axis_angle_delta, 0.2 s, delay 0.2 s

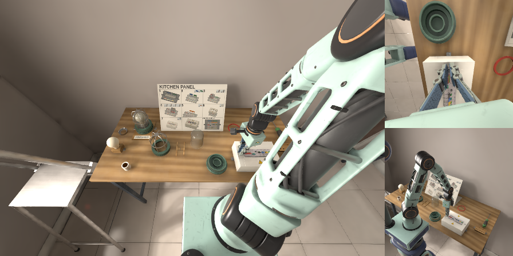R 332 -121 93, 0 -1 -100, 97 24 0, 7. Base. Head 0 50. Camera -3 135 687, 64 0 -77, 0 -100 0

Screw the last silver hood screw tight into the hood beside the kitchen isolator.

position: 0.0 0.0 -0.1; rotation: 0.00 0.00 -1.00 28.9; gripper: 0.0
base: 0.0 0.0 0.0
